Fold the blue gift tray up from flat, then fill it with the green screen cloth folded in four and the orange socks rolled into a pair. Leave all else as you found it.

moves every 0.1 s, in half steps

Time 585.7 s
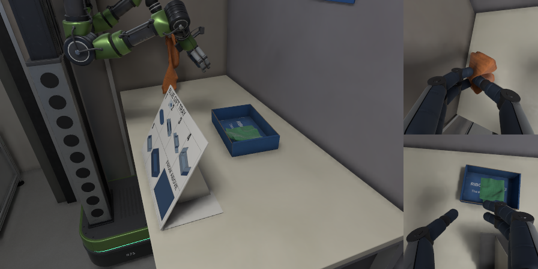C532 R497582514547587516545491411042t500470645i512529647m488529646e396554485 L454571617523583551540539417000t500510645i512496646m488495646e357553587

L517538432499504504500
L517540432497504505500
L516540434497504505500
L514540434497506505500
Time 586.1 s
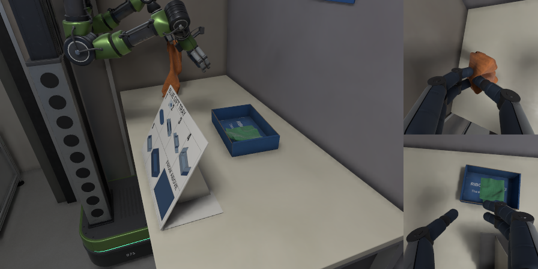C532 R497582514547587516545491411042t500470645i512529647m488529646e396554485 L457578606522584550537540416000t500510645i512496646m488495646e357553590

L514540434499506506500
L514540435499506506500
L513538437499504506500
L511530449497504503500
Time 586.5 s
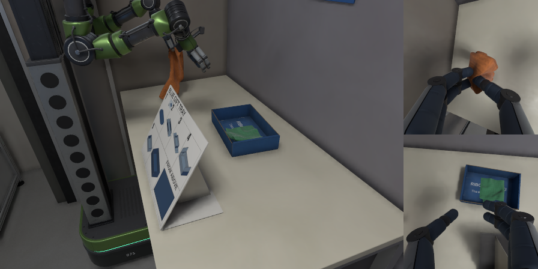C532 R497582514547587516545491411042t500470645i512529647m488529646e396554485 L459584596520585549534541415000t500510645i512496646m488495646e359553592

L508522463
L505512478498502502500
hold
hold
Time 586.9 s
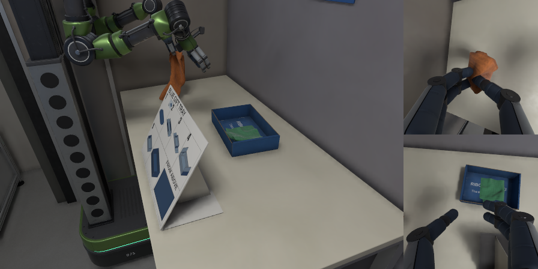C532 R497582514547587516545491411042t500470645i512529647m488529646e396554485 L461587592520586548532540414000t500510645i512496646m488495646e361554592

hold
hold
hold
hold
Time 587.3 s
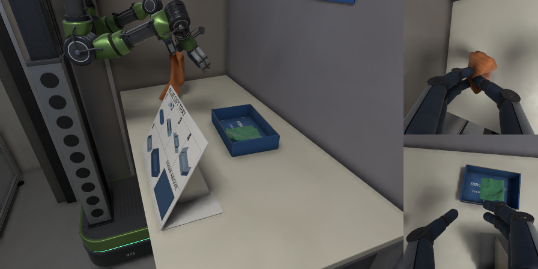C532 R497582514547587516545491411042t500470645i512529647m488529646e396554485 L461587591520586548532540414000t500510645i512496646m488495646e361554592

hold
hold
hold
hold
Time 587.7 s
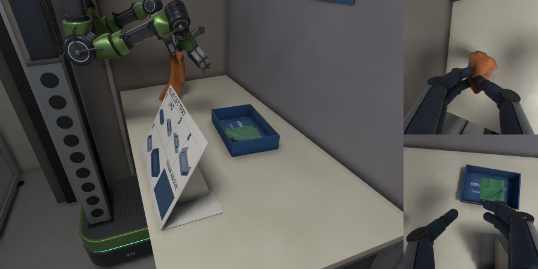C532 R497582514547587516545491411042t500470645i512529647m488529646e396554485 L461587591520586548532540414000t500510645i512496646m488495646e361554592

hold
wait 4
L499502494
L501506484500502502500
L505516466499506504500
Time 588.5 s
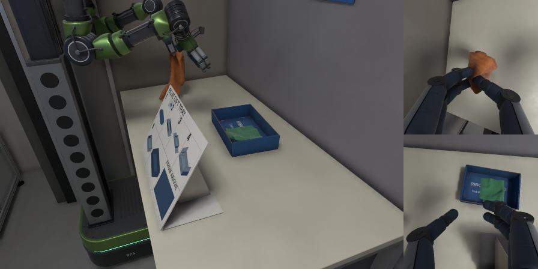C532 R497582514547587516545491411042t500470645i512529647m488529646e396554485 L461587591520586548532540414000t500510645i512496646m488495646e361554592

L511524449499508506500
L513534437498510508500
L515540432498510510500
L515546432498510510500
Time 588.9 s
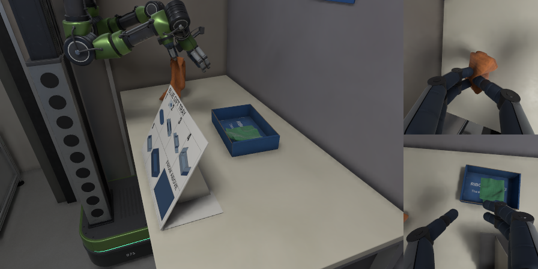C532 R497582514547587516545491411042t500470645i512529647m488529646e396554485 L463592582519587546526541413000t500510645i512496646m488495646e366554592

L514548434498510510500
L512552437498512510500
L511556441496512509500
L508560442496512509500
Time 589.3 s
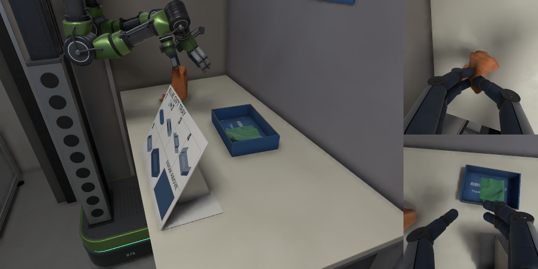C532 R497582514547587516545491411042t500470645i512529647m488529646e396554485 L465600572516588545519542411000t500510645i512496646m488495646e372554591

L510562445496512509500
L510562445496512509500
L510564445496512509500
L510564445496512509500
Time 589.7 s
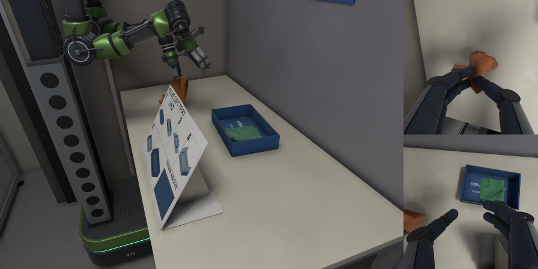C532 R497582514547587516545491411042t500470645i512529647m488529646e396554485 L467610564514589542511541409000t500510645i512496646m488495646e377554588

L508564444496512511500
L508564444496512511500
L508564444496514511500
L509564447496514511500
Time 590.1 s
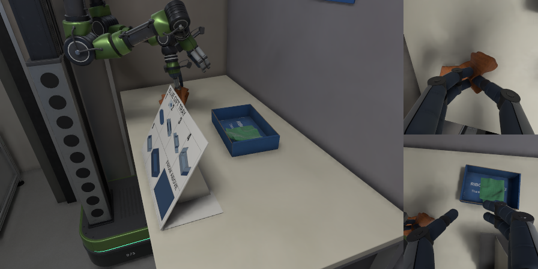C532 R497582514547587516545491411042t500470645i512529647m488529646e396554485 L469620555511591540503540408000t500510645i512496646m488495646e384553585

L509564447496514511500
L509564447494514511500
L509564447494514511500
L507564446494512511500
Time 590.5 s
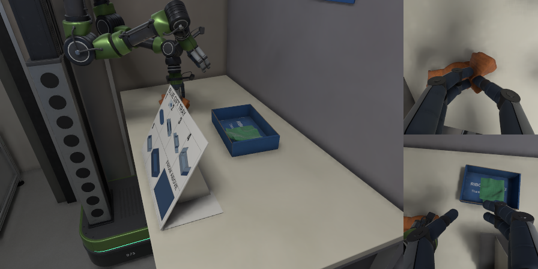C532 R497582514547587516545491411042t500470645i512529647m488529646e396554485 L470631546509592537493538408000t500510645i512496646m488496646e392552580

L507560448496512511500
L505548458496510509500
L504534470496508507500
L501518484
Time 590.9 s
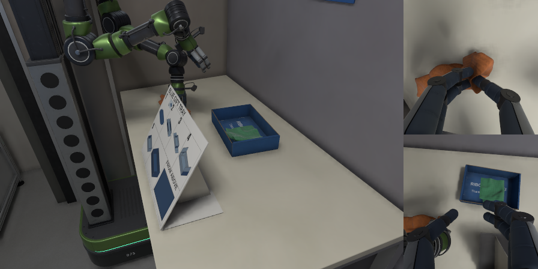C532 R498582514547587516545491411042t500470645i512529647m488529646e395554485 L472639539505593535486535408000t500510645i512496646m488496646e401548575

L499508494
hold
hold
hold
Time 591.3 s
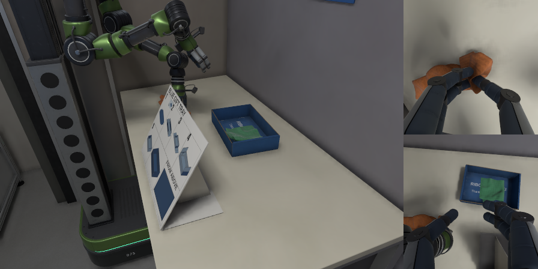C532 R497582514547587516545491411042t500470645i512529647m488529646e395554485 L472640538505594534485535407000t500510645i512496646m488496646e402548574

hold
L494496499
L488494497500502500500
L477488493500504500500
L467484491500506500500
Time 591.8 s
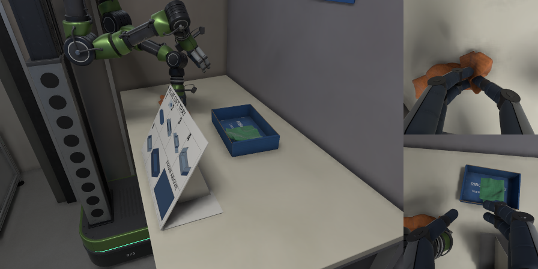C532 R498582514547587516545491411042t500470645i512529647m488529646e395554485 L471640538505594534484535407000t500510645i512496646m488496646e401548574

L457484489500508500500
L453484488500510500500
L452486488500510500500
L451488489500510500500
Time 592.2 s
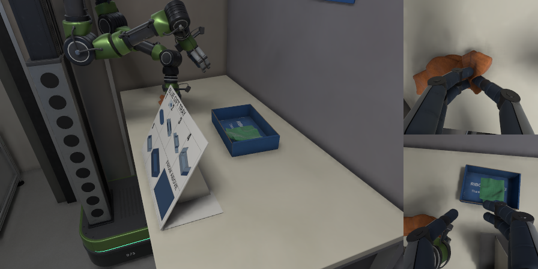C532 R497582514547587516545491411042t500470645i512529647m488529646e395554485 L464637536507594534480535408000t500510645i512496646m488496646e395550576

L449494489500510500500
L449498491500508500500
L446504493500508500500
L448508495500506500500
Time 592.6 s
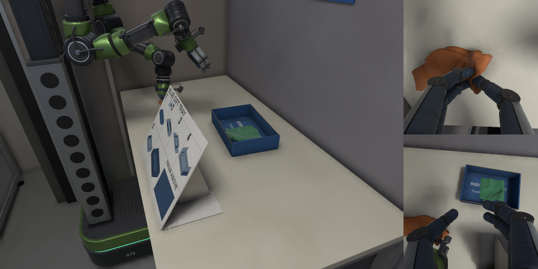C532 R497582514547587516545491411042t500470645i512529647m488529646e396554485 L457637534509594534476535409000t500510645i512496646m488496646e389552579

L447514497500506500500
L452514496
L460514497500504500500
L472510498
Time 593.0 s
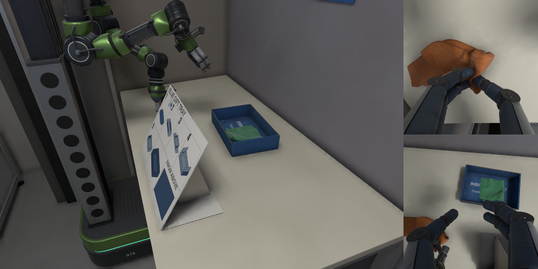C532 R497582514547587516545491411042t500470645i512529647m488529646e396554485 L449639533509594533473535410000t500510645i512496646m488496646e384553581

hold
L492502500
hold
hold
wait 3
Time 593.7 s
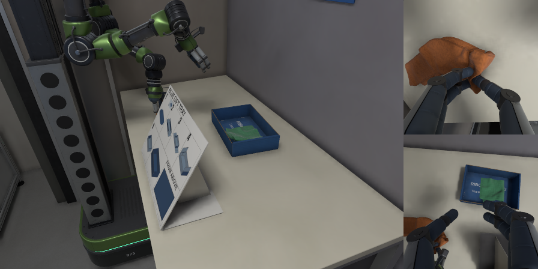C532 R497582514547587516545491411042t500470645i512529647m488529646e396554485 L447640533510594533473535410000t500510645i512496646m488496646e383553582

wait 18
L494498499498502500500
L490498498498504500500
L484498497498510500500
L477498495498514502500
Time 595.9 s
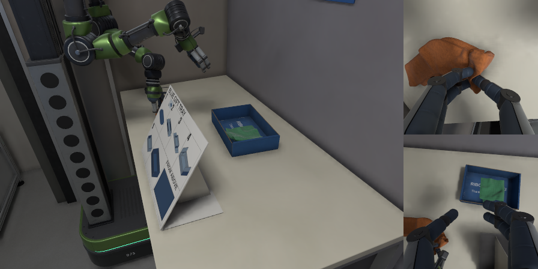C532 R497582514547587516545491411042t500470645i512529647m488529646e396554485 L446640533511594532470534411000t500510645i512496646m488496646e382553582

L471498494498516502500
L469498491498518502500
L469496491496518501500
L471496492496516501500
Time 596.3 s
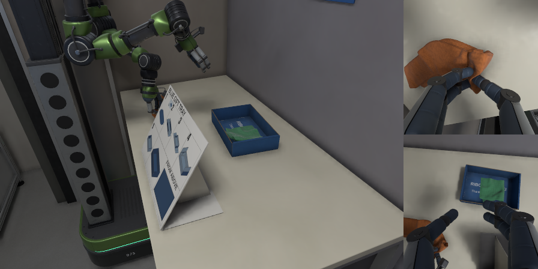C532 R497582514547587516545491411042t500470645i512529647m488529646e396554485 L442639532513595530462532413000t500510645i512496646m488496646e380554584

L475498493498514502500
L480498496498510502500
hold
hold
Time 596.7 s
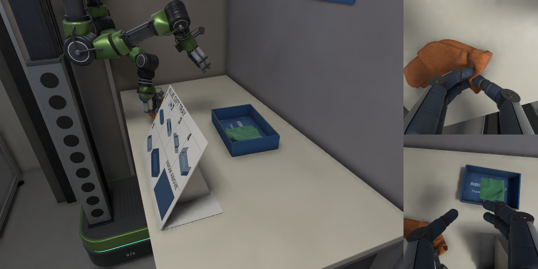C532 R497582514547587516545491411042t500470645i512529647m488529646e396554485 L440639531514595528457531415000t500510645i512496646m488496646e378554585

hold
L498500500
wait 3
L498498498
L497498493
L497500485498502500500
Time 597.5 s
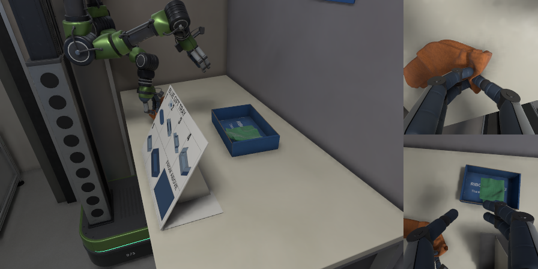C532 R497582514547587516545491411042t500470645i512529647m488529646e396554485 L439639530514595528457531415000t500510645i512496646m488496646e379554585

L496500479498502502500
L498500473
L498500471496502501500
L497500469496500501500
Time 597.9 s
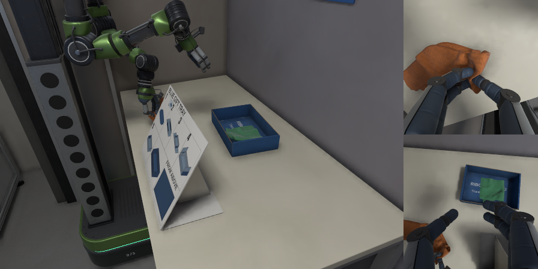C532 R497582514547587516545491411042t500470645i512529647m488529646e396554485 L439640526513596526456529415000t500510645i512496646m488496646e380554583

L497500469495500503500
L497500469495500503500
L497500469495502503500
L496500471496502501500
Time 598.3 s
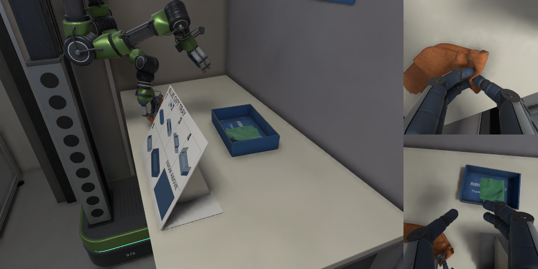C532 R497582514547587516545491411042t500470645i512529647m488529646e396554485 L439640521512596524455527415000t500510645i512496646m488496646e382553581

L498500471496502501500
L497500475
L498500483498500502500
L498500491498500502500
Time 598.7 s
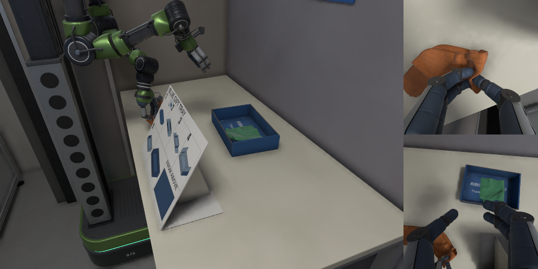C532 R498582514547587516545491411042t500470645i512529647m488529646e396554485 L439640517511597522454525415000t500510645i512496646m488496646e384553578

L499498496
hold
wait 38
R498504502
R498512502e500514500 L498498502e495514505
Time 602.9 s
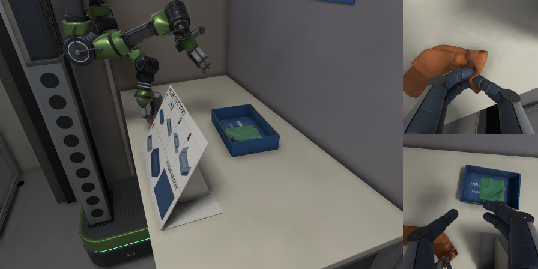C532 R498582514547587516545491411042t500470645i512529647m488529646e396554485 L439640517511597522454524414000t500510645i512496646m488496646e384553578

R496522501e500524500 Le492526507
R496532501e500536500 Le490538510
R496538501e500542500 L498496502e490544510
R498544502e500548500 Le490550510
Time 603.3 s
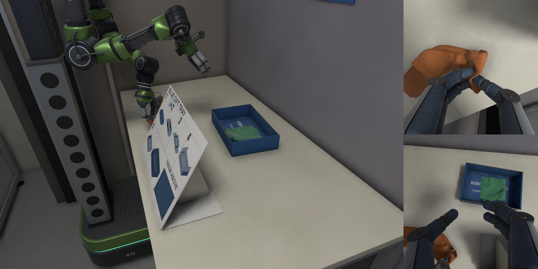C532 R497586514547587516545491411042t500470645i512529647m488529646e395558485 L439640517511597522454524414000t500510645i512496646m488496646e383557579

R498550500e500552500 Le490554510
R498552500e500556500 Le492558509
R498554500e500558500 L498498500e492558507
R498552502e500556500 Le494558507
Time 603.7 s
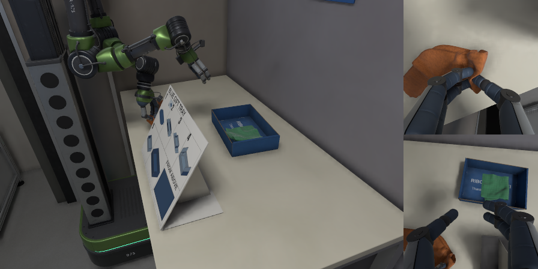C532 R497594514547587516545491411042t500470645i512529647m488529646e396566485 L439640517511597521454524414000t500510645i512496646m488496646e382566581

R498550502e500554500 Le495554505
R498546502e500548500 Le495550503
R498540502e500542500 L498500500e498542502
R498532502e500534500 Le498534502
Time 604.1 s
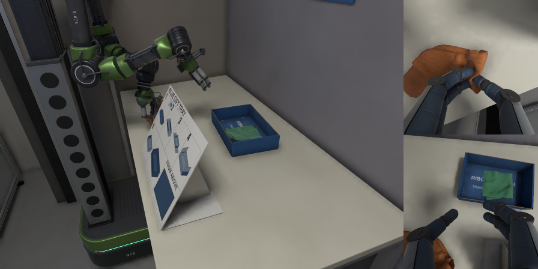C532 R498602514547587516545491411042t500470645i512529647m488529646e396574485 L439640517511597522454524414000t500510645i512496646m488496646e381574582

R496524501e500524500 L498502502
hold
R496506499
hold
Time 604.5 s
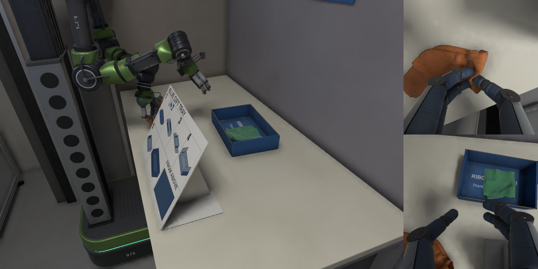C532 R497606514547587516545491411042t500470645i512529647m488529646e396577485 L439640517511597522454524414000t500510645i512496646m488496646e381577582

hold
hold
L498500502498500502500
L499500504493500503500
L500502508486500507500
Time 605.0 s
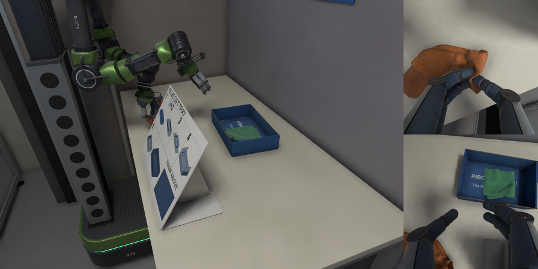C532 R497606514547587516545491411042t500470645i512529647m488529646e395577485 L439640517510597520454522414000t500510645i512496646m488496646e381577582

L501502513478498509500
L503502515473498513500
L504504517470498514500
L504504519468498516500
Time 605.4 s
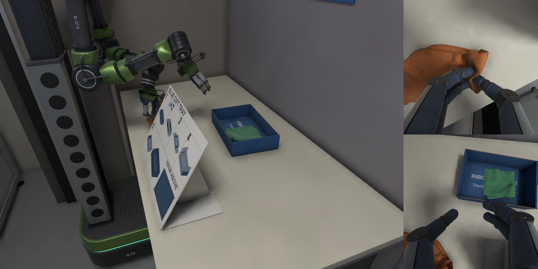C532 R497606514547587516545491411042t500470645i512529647m488529646e395577485 L440641519503600506454507412000t500510645i512496646m488496646e379577585

L504506519468498516500
L504506519468498516500
L504506517468500516500
L504508517468500516500
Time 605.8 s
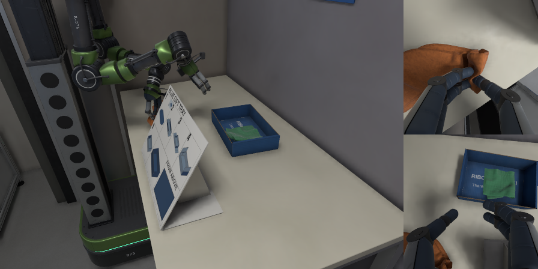C532 R497606514547587516545491411042t500470645i512529647m488529646e395577485 L440642521494599489455488412000t500510645i512496646m488496646e378577587

L504510517468500516500
L502510517468500516500
L502510517468500516500
L502510517468500516500
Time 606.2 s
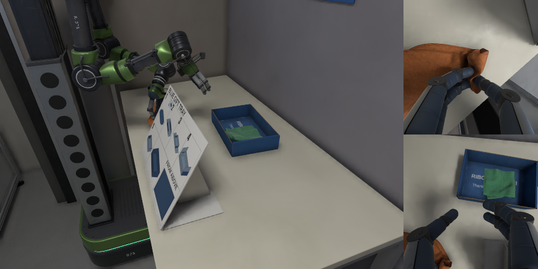C532 R497606514547587516545491411042t500470645i512529647m488529646e395577485 L441643524485595472457469415000t500510645i512496646m488496646e379577587

L504510517468500516500
L506510518468500516500
L506512520470500516500
L507514524470500514500
